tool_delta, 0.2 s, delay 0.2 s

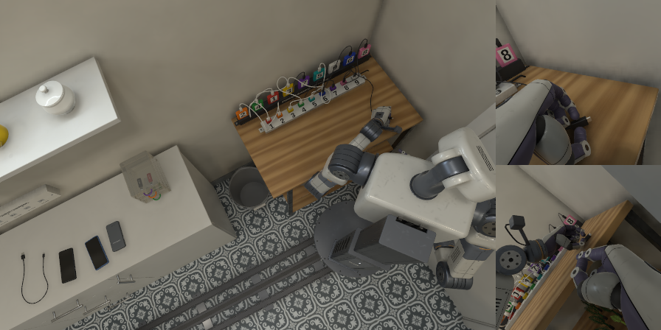R 482 1415 453, -92 -3 39, 39 -2 92, 0, tips 33 78 94, 28 108 123, 6 40 64, -10 37 59, -22 37 54. L 486 1427 682, 48 87 13, -21 25 -95, 4, tips 18 -33 107, 18 -61 107, 6 -43 74, -10 -40 66, -22 -39 60. Base. Camera 2256, -13 94 32, 99 13 0

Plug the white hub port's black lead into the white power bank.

R500500500500500500500t500500500i501502498m500499500r500500500l500500500 L499500502500500500501t500500500i500500500m500500499r500500500l500500500 B500500500
